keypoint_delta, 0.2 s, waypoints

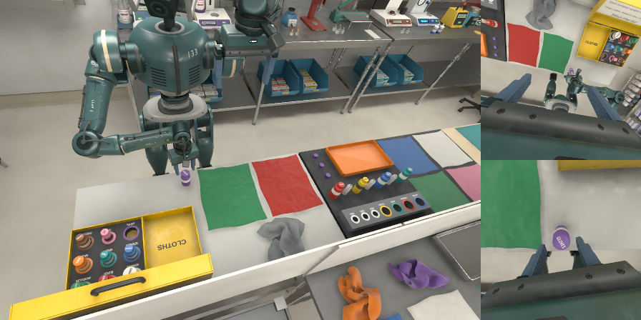R -124 858 619, 2 100 -4, -88 0 -47, 57. L 48 342 521, 0 100 0, -95 0 -30, 110. Base. Camera 961, 10 77 63, 99 -13 0

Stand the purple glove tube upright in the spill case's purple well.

R500520500500500500500500500 L499500500 B500500500
